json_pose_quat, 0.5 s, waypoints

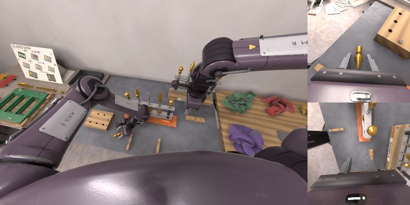R 364 -203 1142, 0 0 -100, 95 -31 0, 43. L 362 206 867, -15 65 -74, 97 23 0, 47. Base. Camera 126 -10 1580, 55 -6 -83, -11 -99 0
{"right": {"position": [0.364, -0.203, 1.142], "rotation": [0.001, -0.809, -0.588, 0.001], "gripper": 0.043}, "left": {"position": [0.362, 0.206, 0.867], "rotation": [0.279, -0.580, -0.731, -0.224], "gripper": 0.047}, "base": [0.000, 0.000, 0.000]}

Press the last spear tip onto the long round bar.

{"left": {"rotation": [0.279, -0.581, -0.732, -0.222], "gripper": 0.000}}
